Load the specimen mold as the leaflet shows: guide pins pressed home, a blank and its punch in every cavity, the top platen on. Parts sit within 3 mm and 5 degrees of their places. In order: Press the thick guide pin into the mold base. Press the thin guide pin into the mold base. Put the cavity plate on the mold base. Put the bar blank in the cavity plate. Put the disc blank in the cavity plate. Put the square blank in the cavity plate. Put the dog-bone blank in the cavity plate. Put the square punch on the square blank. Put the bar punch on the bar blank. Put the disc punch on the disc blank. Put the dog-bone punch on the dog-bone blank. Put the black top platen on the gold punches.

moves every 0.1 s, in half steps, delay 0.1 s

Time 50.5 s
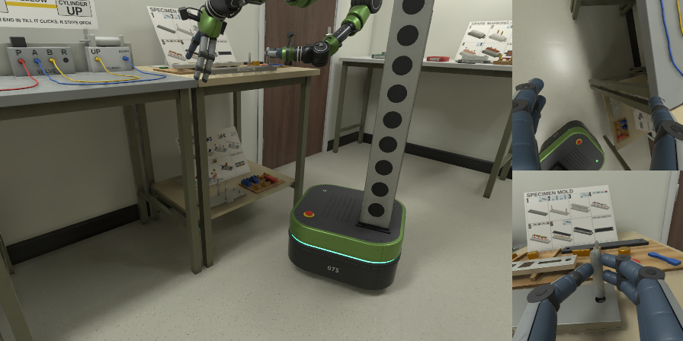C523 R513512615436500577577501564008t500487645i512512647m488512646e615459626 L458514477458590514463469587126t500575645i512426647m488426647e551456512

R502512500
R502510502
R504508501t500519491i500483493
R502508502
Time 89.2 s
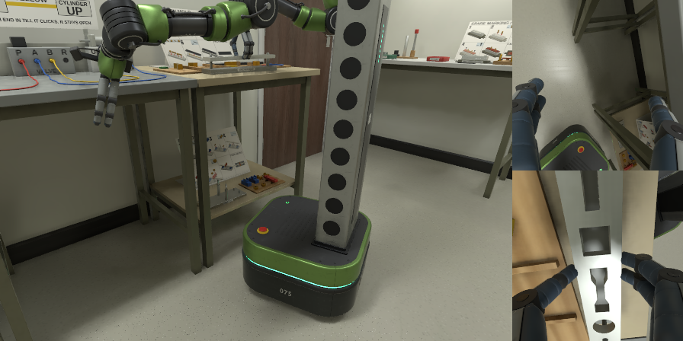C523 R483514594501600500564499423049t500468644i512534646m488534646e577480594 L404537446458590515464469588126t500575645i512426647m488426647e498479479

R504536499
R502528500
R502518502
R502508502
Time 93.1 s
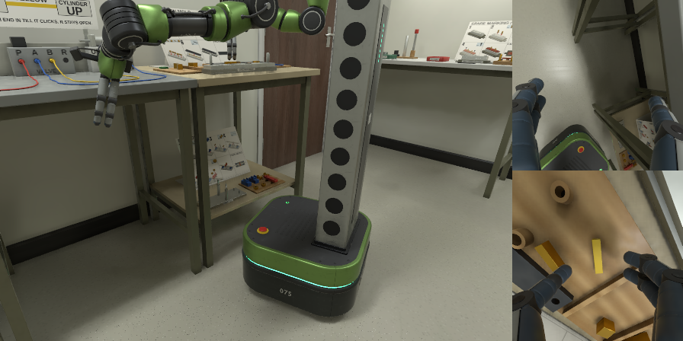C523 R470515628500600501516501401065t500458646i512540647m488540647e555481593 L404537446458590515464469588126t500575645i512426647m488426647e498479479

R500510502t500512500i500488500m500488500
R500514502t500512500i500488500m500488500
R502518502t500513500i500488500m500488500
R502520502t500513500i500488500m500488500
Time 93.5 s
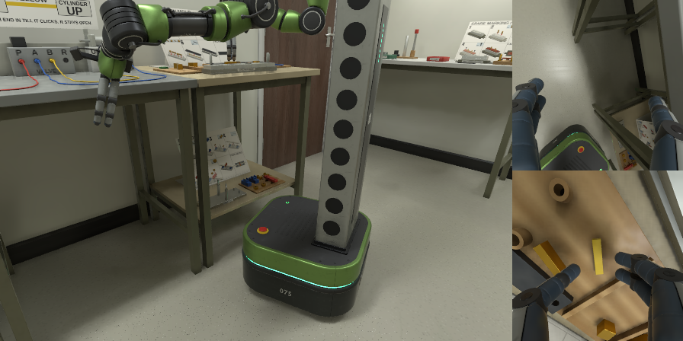C523 R470516628500600501516501401040t500471646i512528647m488528647e555481593 L404537446458590515464469588126t500575645i512426647m488426647e498479479

R502520502t500504499i500497499m500497499
R504520501t500513495i500489497m500489497
R504520499t500502500i500498500m500498500
R502518500t500512496i500491498m500491498
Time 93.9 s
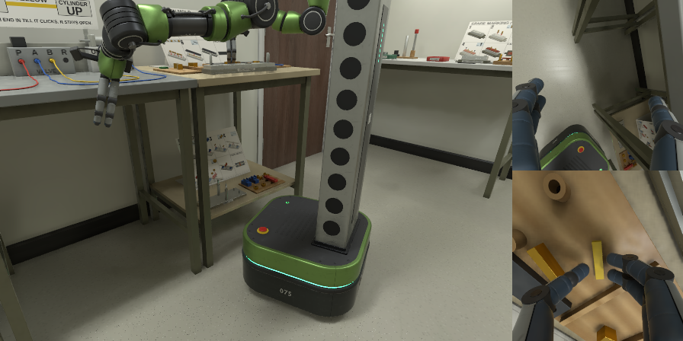C523 R470520629500600501516501401015t500485644i512517645m488517645e556481593 L404537446458590515464469588126t500575645i512426647m488426647e498479479

Rt500498502i500500501m500500501
R502506502t500504499i500496499m500496499
Rt500511496i500490497m500490497
Rt500501500i500499500m500499500
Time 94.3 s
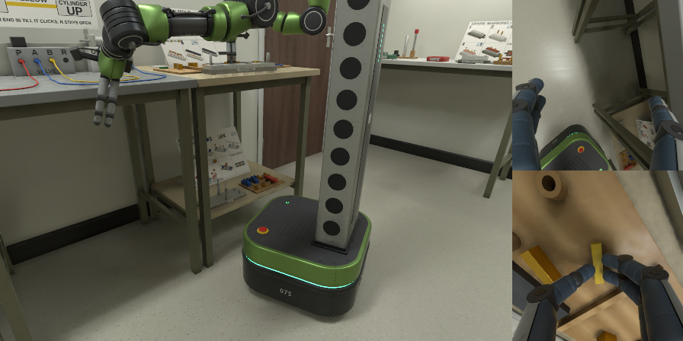C523 R470522628500600501516501401008t500488644i512513645m488513645e556481593 L404537446458590515464469588126t500575645i512426647m488426647e498479479

Rt500494503i500503502m500503502
Rt500490504
Rt500500503i500499502m500499502
hold
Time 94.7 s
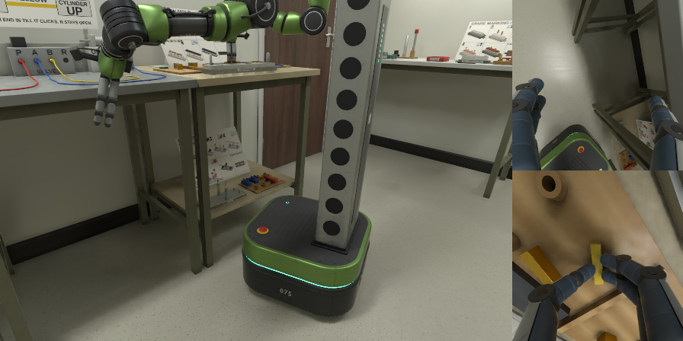C523 R470522629500600501516501401010t500486645i512513646m488513646e556481593 L404537446458590515464469588126t500575645i512426647m488426647e498479479

Rt500505500i500495500m500495500
Rt500506500i500494500m500494500
Rt500503499i500498499m500498499
R502500500498502500500t500506497i500496498m500496498
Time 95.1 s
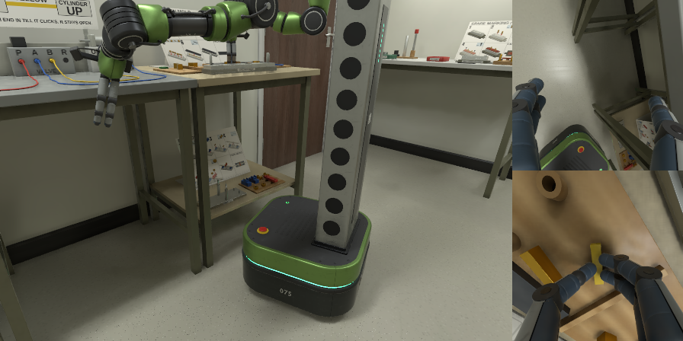C523 R470522629500600501516501401002t500491646i512509647m488509647e556481593 L404537446458590515464469588126t500575645i512426647m488426647e498479479

Rt500508497i500494498m500494498
Rt500508497i500494498m500494498
R502498502i500493498m500493498
R502494502t500509496i500493497m500493497
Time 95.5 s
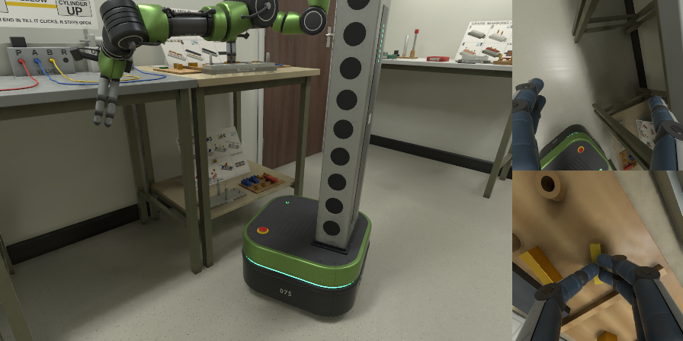C523 R470522628500600501515501401000t500493645i512507647m488507647e556481593 L404537446458590515464469588126t500575645i512426647m488426647e498479479

R502488502t500510496i500492497m500492497
R502478502t500511495i500491496
R502474500
R502470500
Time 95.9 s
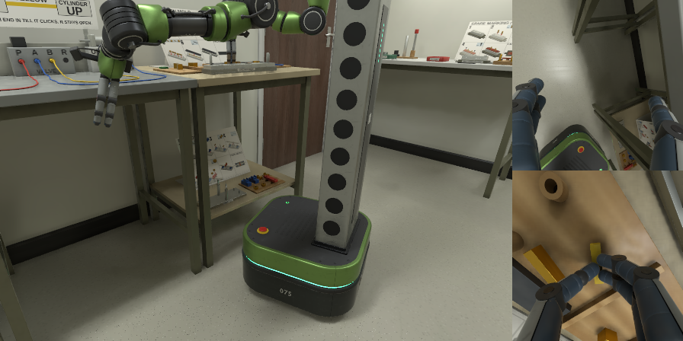C523 R470519629500600501515501401000t500494646i512508647m488508647e556481593 L404537446458590515464469588126t500575645i512426647m488426647e498479479

R502474500
hold
hold
hold
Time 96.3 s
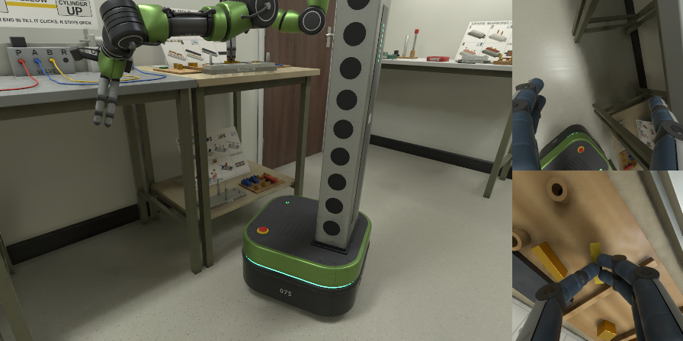C523 R470516628500600501515501401000t500494646i512508647m488508647e555481593 L404537446458590515464469588126t500575645i512426647m488426647e498479479

hold
R506480499500498502500
R515460495503496506500
R537444481508486519500
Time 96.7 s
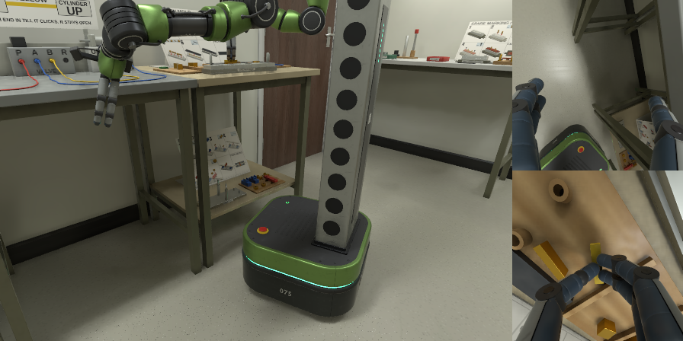C523 R470514628499600501516501401000t500494646i512508647m488508647e556481593 L404537446458590515464469588126t500575645i512426647m488426647e498479479

R563438466514474532500
R590450449517460536500
R607466440516452530500
R613482437508448509500
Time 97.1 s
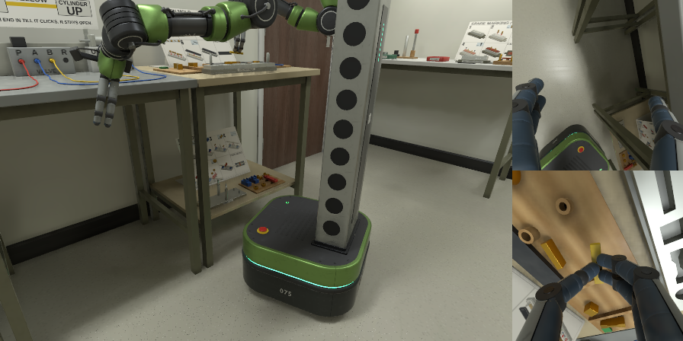C523 R482505621481598507533513407000t500494646i512507647m488507647e580480589 L404537446458590515464469588126t500575645i512426647m488426647e498479479

R611494437498448488500
R598516444492452469500
R582536450489460463500
R557548465491474471500
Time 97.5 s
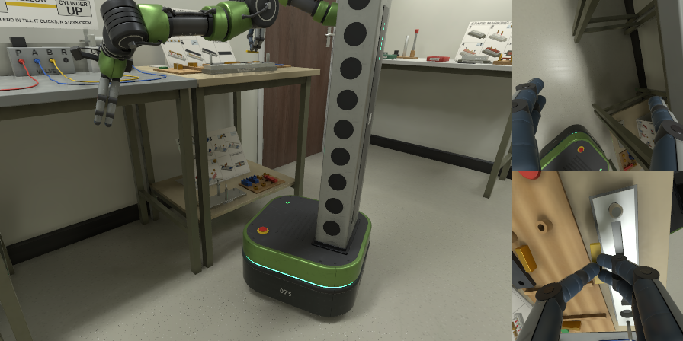C523 R499507611491600502558506419000t500494646i512507647m488507647e597475588 L404536446458590515464469588126t500575645i512426647m488426647e498479479

R533548482
R517534493
R508518499
hold
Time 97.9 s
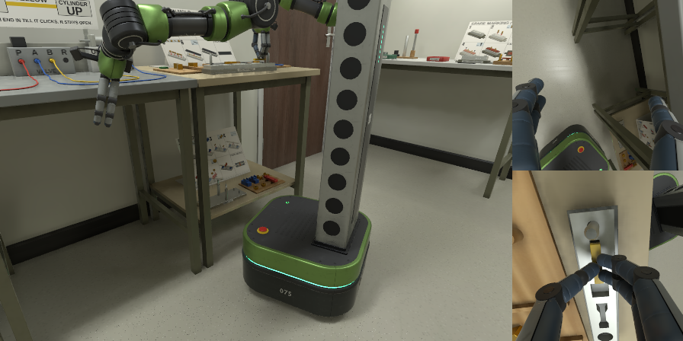C523 R503513609498600499563500422000t500494646i512507647m488507647e599474588 L404537446458590515464469588126t500575645i512426647m488426647e498479479

hold
hold
R498502502498500498500
R496506503
R496508503
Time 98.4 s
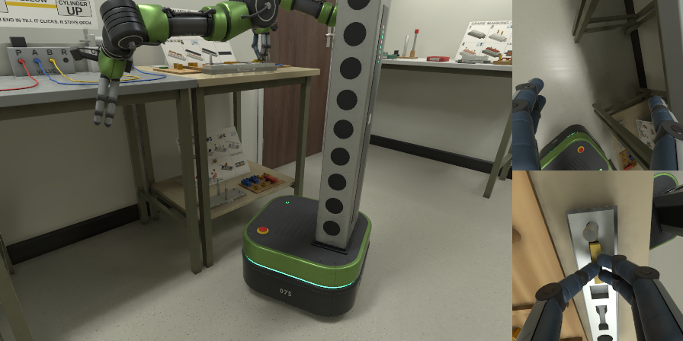C523 R503514609499600498563499422000t500494646i512507647m488507647e599474588 L404537446458590515464469588126t500575645i512426647m488426647e498479479

R498510502
R500510502
R502510502
R504508501
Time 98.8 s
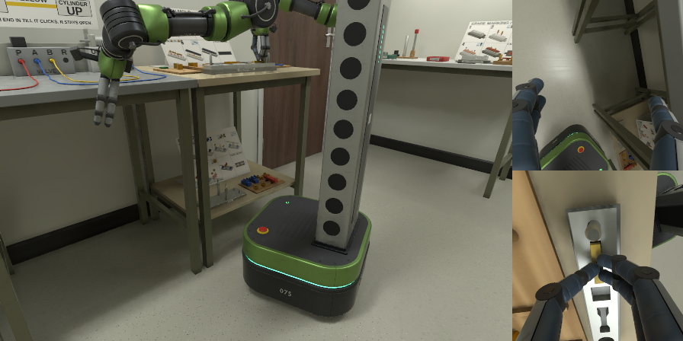C523 R502515609499600498563499422000t500494646i512507647m488507647e599474588 L404537446458590515464469588126t500575645i512426647m488426647e498479479

R504506501
hold
hold
R500500500
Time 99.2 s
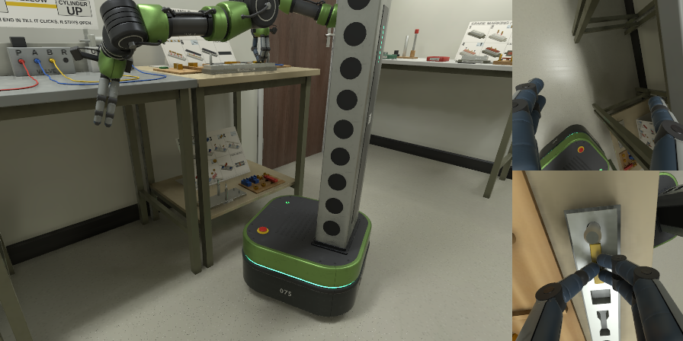C523 R503516609499600498563499422000t500494646i512508647m488508647e599474588 L404537446458590515464469588126t500575645i512426647m488426647e498479479

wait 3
Rt500509495i500492496
Rt500502498i500498498m500498498
Rt500494499i500505499m500505499
Rt500491500i500507500m500507500
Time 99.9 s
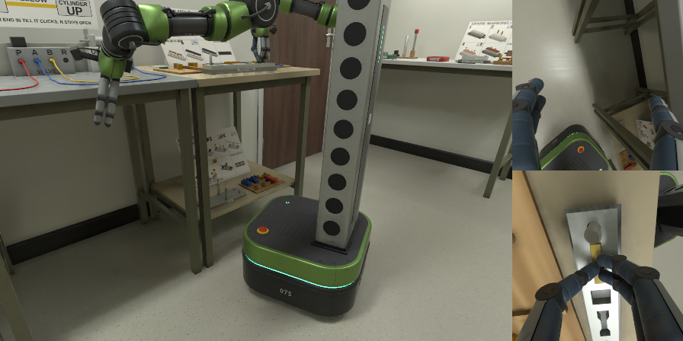C523 R502517609499600498563499422000t500493645i512508646m488508647e599474588 L404536446458590515464469588126t500575645i512426647m488426647e498479479

Rt500490501i500508501m500508501
Rt500494501i500505501m500505501
Ri500502500m500502500
hold
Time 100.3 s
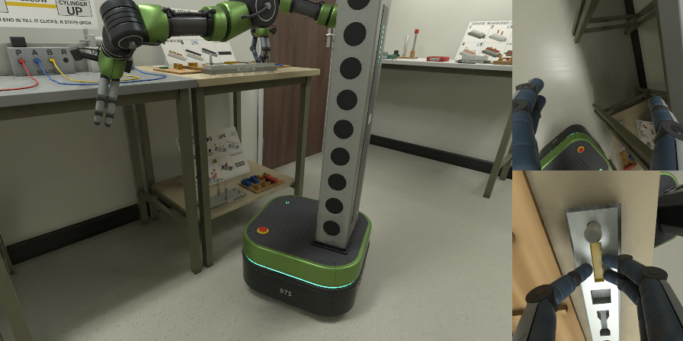C523 R502516609499600498563499422013t500484645i512515646m488515647e599474588 L404537446458590515464469588126t500575645i512426647m488426647e498479479

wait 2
R502478502t500492500i500508500m500509500
R503456506500502500500t500491500i500509500
R506428519500512500500
R509414541500526500500
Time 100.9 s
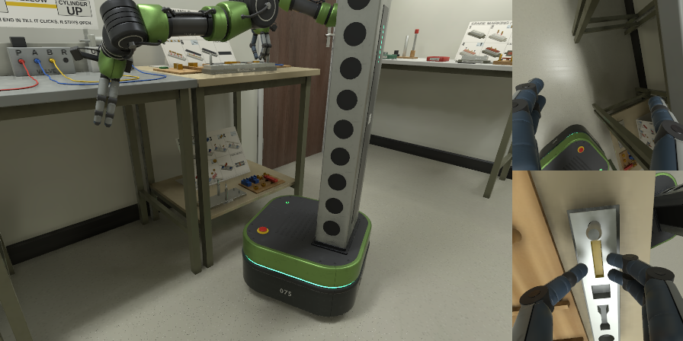C523 R502512610499600498562499422027t500477646i512521646m488521647e598474588 L404537446458590515464469588126t500575645i512426647m488426647e498479479

R515420570502544500500t500499500
R519438596502560498500
R523462616502574498500
R525482626504582497500
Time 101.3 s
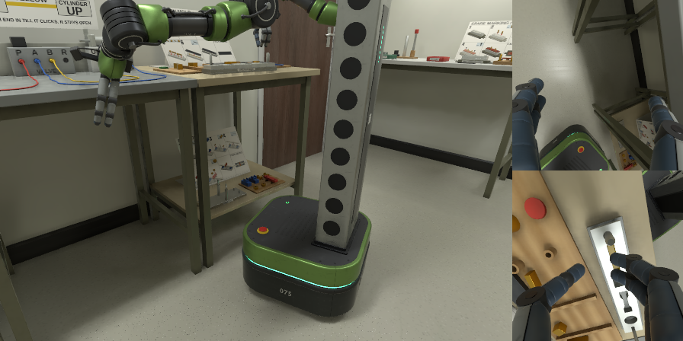C523 R504500621498600498541499409031t500475646i512524646m488523647e591477585 L404537446458590515464469588126t500575645i512426647m488426647e498479479

R526504630504584497500
R527524625504582497500
R524550609504572497500
R520572588504558497500
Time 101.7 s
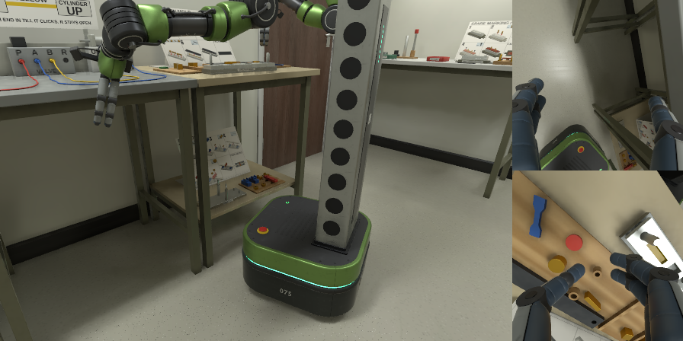C523 R508502644499600500490500400031t500475646i512524646m488524647e575480585 L404537446458590515464469588126t500575645i512426647m488426647e498479479

R515578558504538497500
R510568533
R506546513
hold
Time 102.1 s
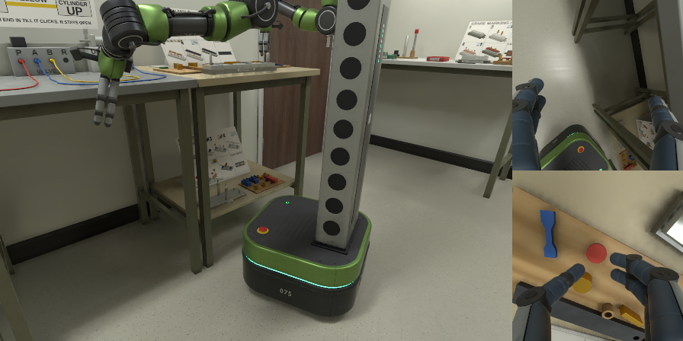C523 R510513651500600501474501403031t500475646i512524646m488524647e573480585 L404536446458590515464469588126t500575645i512426647m488426647e498479479

hold
hold
hold
hold
R502510502
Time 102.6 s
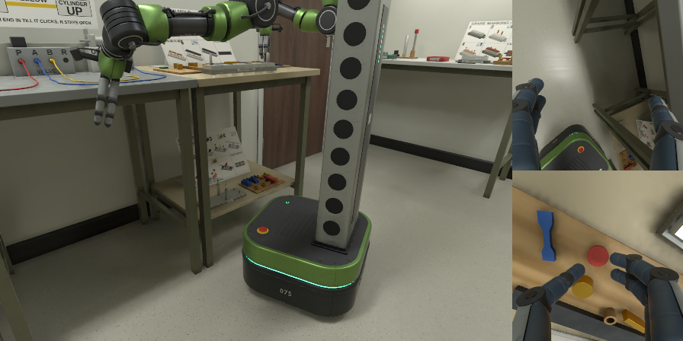C523 R510514652500600501474501403031t500475646i512524646m488524647e573480585 L404537446458590515464469588126t500575645i512426647m488426647e498479479

R502520502
R502530502
R502532502
R502530502
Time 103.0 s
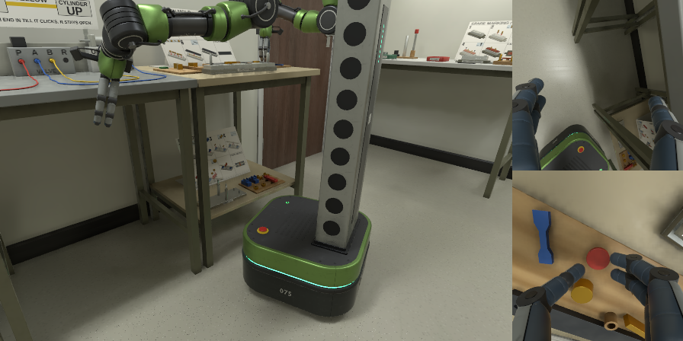C523 R510518652500600501474501403031t500475646i512524646m488524647e574480584 L404537446458590515464469588126t500575645i512426647m488426647e498479479

R502524502
R502516502
hold
hold
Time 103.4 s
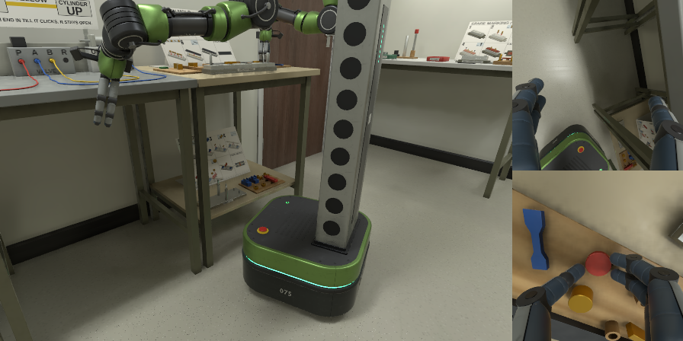C523 R510522652500600501474501403031t500475646i512524646m488524647e574480584 L404537446458590515464469588126t500575645i512426647m488426647e498479479

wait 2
Rt500505500i500495500m500495500
hold
Rt500505500m500495500
Rt500505500i500495500m500495500
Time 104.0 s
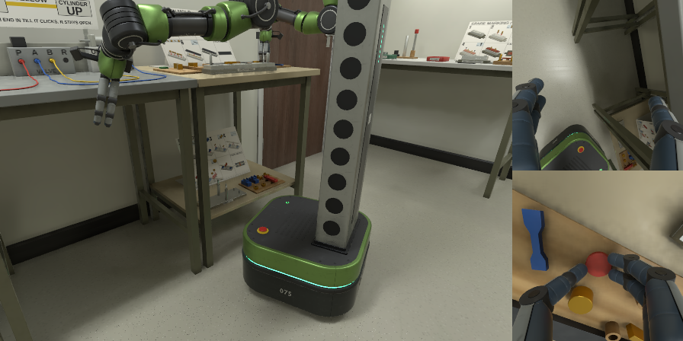C523 R510522652500600501474501403022t500480646i512519646m488519647e574480584 L404537446458590515464469588126t500575645i512426647m488426647e498479479

Rt500505500i500495500m500495500
Rt500505500m500495500
Rt500505500i500500499m500494500
Rt500503499i500498499m500497499
Rt500506497i500495498m500494497
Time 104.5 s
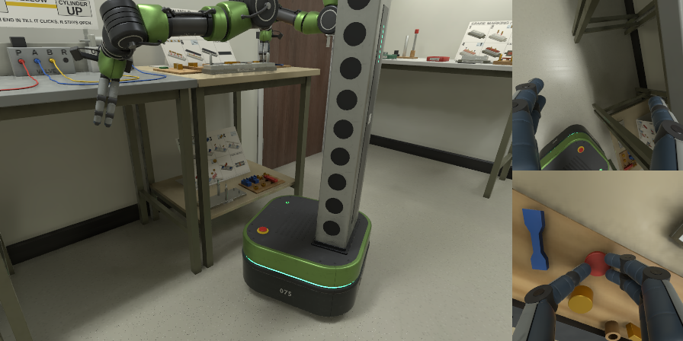C523 R510522652500600501474502403017t500483646i512517646m488517647e574480584 L404537446458590515464469588126t500575645i512426647m488426647e498479479

Rt500510495i500492498m500491496
R502498500t500511495i500491497
R502494500
R502486500
R502480500
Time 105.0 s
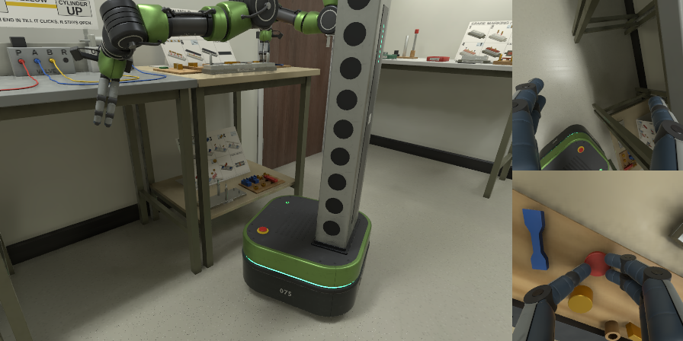C523 R510521652500600501474501403017t500483645i512517646m488517647e574480584 L404537446458590515464469588126t500575645i512426647m488426647e498479479

R502474500
R504472499
R502474502
hold
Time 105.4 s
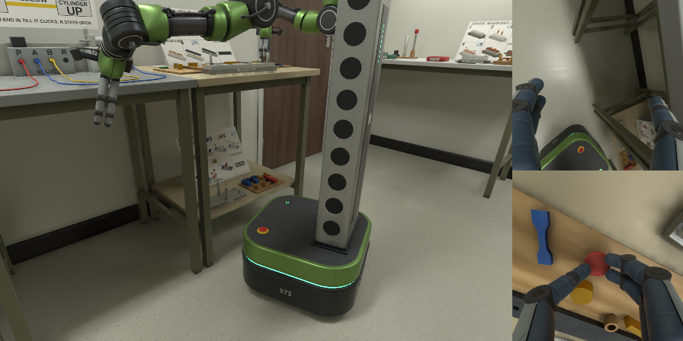C523 R510517652500600501474501403017t500483645i512517646m488517647e574480584 L404537446458590515464469588126t500575645i512426647m488426647e498479479

hold
hold
hold
R501478496500498502500
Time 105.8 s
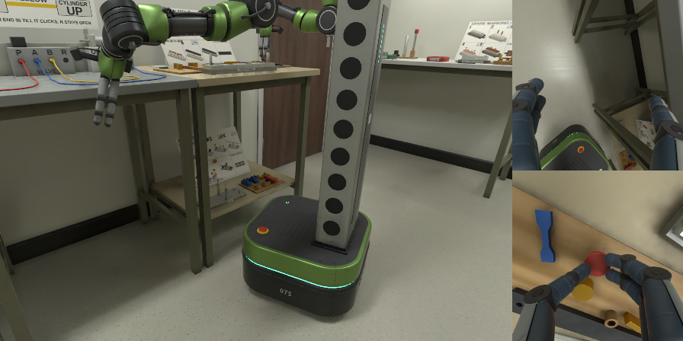C523 R510516652500600501474501403017t500483645i512517646m488517647e573480585 L404537446458590515464469588126t500575645i512426647m488426647e498479479

R496456487503496506500
R481440461513488514500
R465438433521478525500
R452452405529468537500
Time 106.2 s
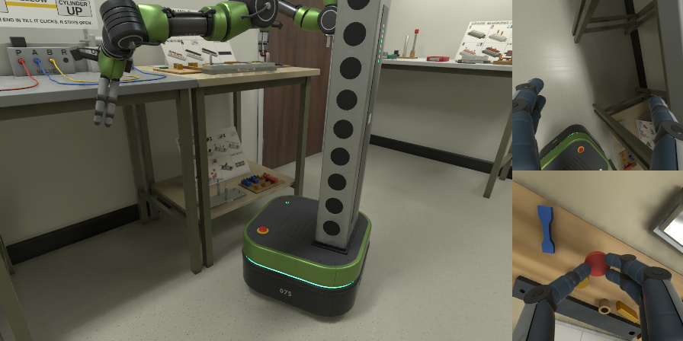C523 R507508647494600507480506402017t500483645i512517646m488517647e578480583 L404537446458590515464469588126t500575645i512426647m488426647e498479479

R443470390531462545500
R438486383527454550500
R434496382523450547500
R432500382515446538500
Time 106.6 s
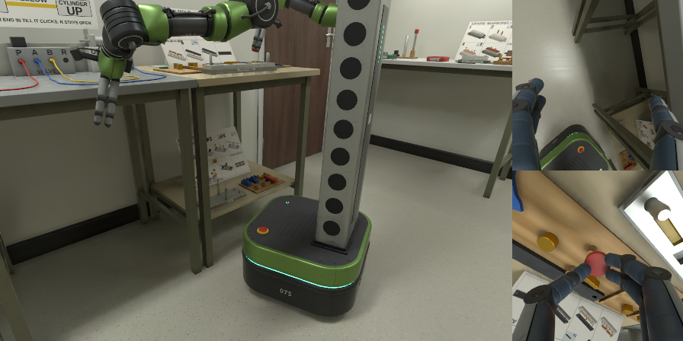C523 R498504631470594519497518402017t500483645i512517646m488517647e593476583 L404537446458590515464469588126t500575645i512426647m488426647e498479479

R432502382509444525500
R430502383504444509500
R428500381501444494500
R424498382498446478500
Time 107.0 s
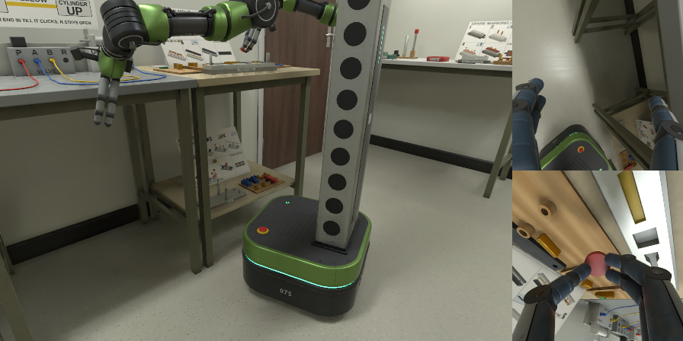C523 R486504612454588512524525406017t500483645i512517646m488517647e602473593 L404536446458590515464469588126t500575645i512426647m488426647e498479479

R422500382498448464500
R422500382498452454500
R422502382501454449500
R429514389501460451500
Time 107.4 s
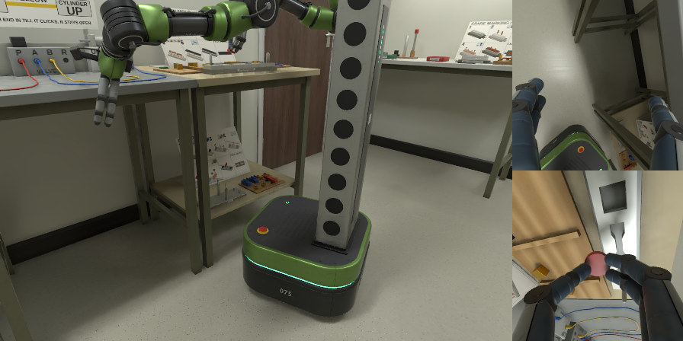C523 R471505590475597500557515419017t500483645i512517646m488517647e576480595 L404537446458590515464469588126t500575645i512426647m488426647e498479479

R438530404502466457500
R459544432501478471500
R479548463501488486500
R496536487
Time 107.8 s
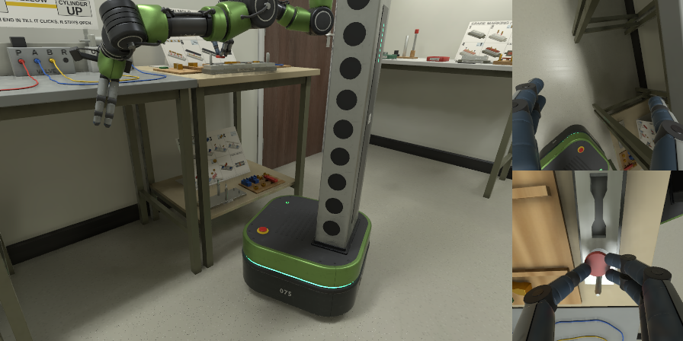C523 R463511576494600499570503429017t500483645i512517646m488517647e558481590 L404537446458590515464469588126t500575645i512426647m488426647e498479479

hold
R502506500
hold
hold
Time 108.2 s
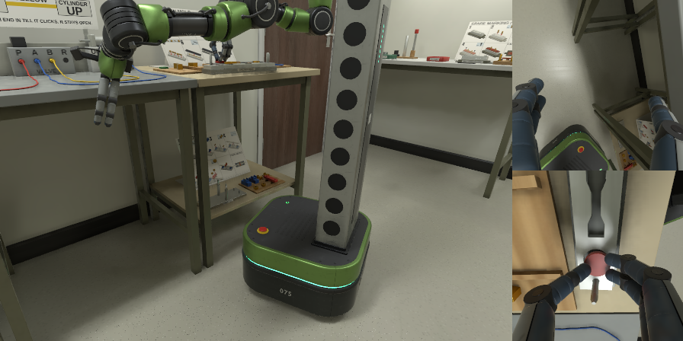C523 R463514576495600499571503429017t500483645i512517646m488517647e558481590 L404537446458590515464469588126t500575645i512426647m488426647e498479479

hold
R498502502503500495500
R496504503508500490500
R496504501508500490500
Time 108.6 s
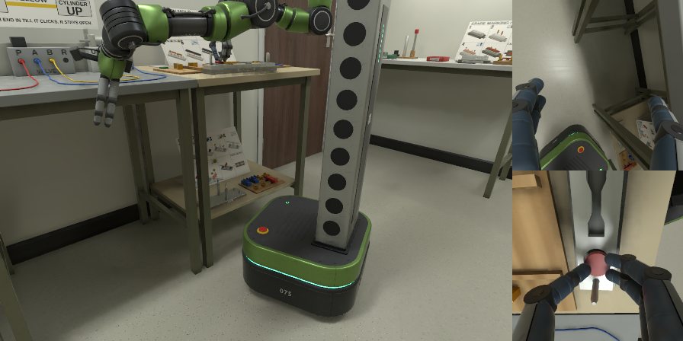C523 R463514576497600501571503429017t500483645i512517646m488517647e557481589 L404537446458590515464469588126t500575645i512426647m488426647e498479479

R498504500505500493500
R500502500
R502504502
R504506501
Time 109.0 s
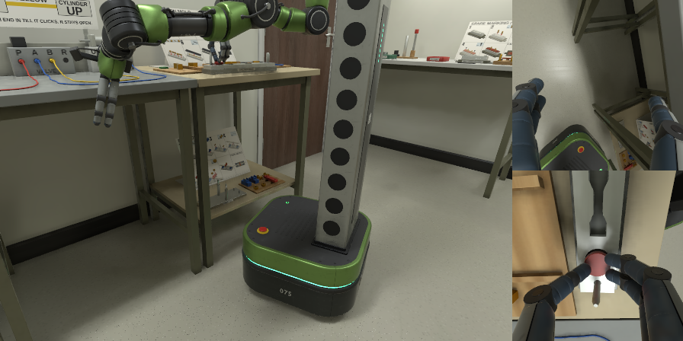C523 R462515576500600503571502429017t500483645i512517646m488517647e555481589 L404537446458590515464469588126t500575645i512426647m488426647e498479479

R504506501
R502506502
R502506502
hold
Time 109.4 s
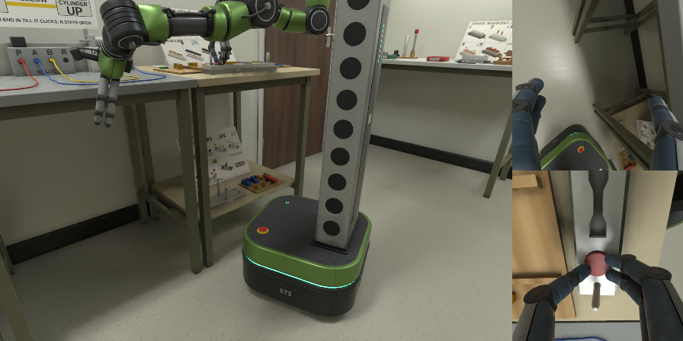C523 R462516576500600503571502429017t500483645i512517647m488517647e555481589 L404537446458590515464469588126t500575645i512426647m488426647e498479479

hold
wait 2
Rt500510497i500492498m500492497
Rt500503498i500498499m500498498
Rt500495500i500504500m500504499
